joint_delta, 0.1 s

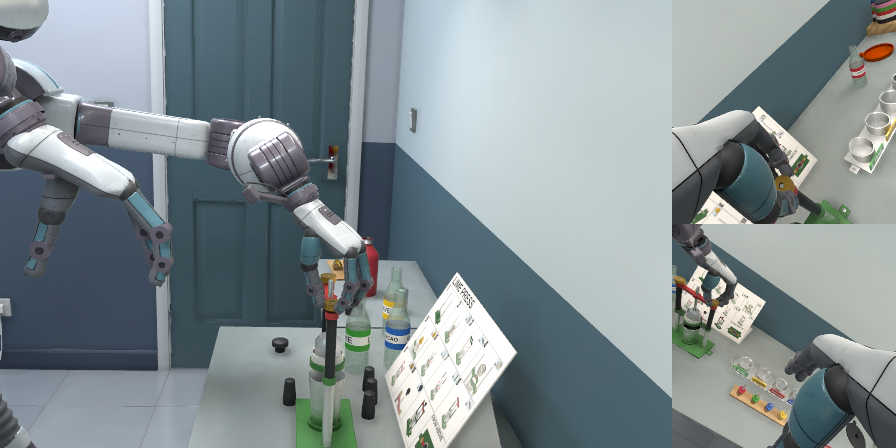R joints -2 65 58 129 79 -97 17, 431 -542 445, 0 0 -100, 100 0 0, 119, tips 21 -14 152, 30 130 154, 6 130 155. L joints 101 9 -84 90 52 -74 57, 731 -242 292, 0 0 -100, -90 43 0, 19, tips 22 -37 153, 30 -76 154, 5 -78 154. Torso joints 511. Base. Camera 658 -1318 702, 7 97 -25, 100 -6 4

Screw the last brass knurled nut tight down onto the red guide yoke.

R501501502499502499500500 L504519503489576581330485t501483494i499508497m501506498 T499 B500500500
